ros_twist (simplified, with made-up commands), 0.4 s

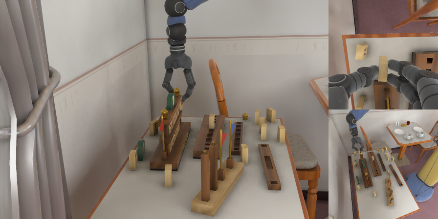R 743 -706 113, -2 1 -100, -92 39 2, 13, tips 0 -19 176, 15 16 178, -15 16 178. Base. Camera 978 854 541, -10 -95 -29, -99 12 -5

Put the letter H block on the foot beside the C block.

twist: {linear: {x: -0.097, y: 0.109, z: 0.106}, angular: {x: 0.00, y: 0.00, z: 0.07}}
gripper: {position: 0.000}
thumb: {thumb_x: 0.000, thumb_y: 0.000, thumb_z: 0.000}
index: {index_x: 0.000, index_y: 0.000, index_z: 0.000}
middle: {middle_x: 0.000, middle_y: 0.000, middle_z: 0.000}
cmd_vel: {linear: {x: 0.000, y: 0.000}, angular: {z: 0.000}}
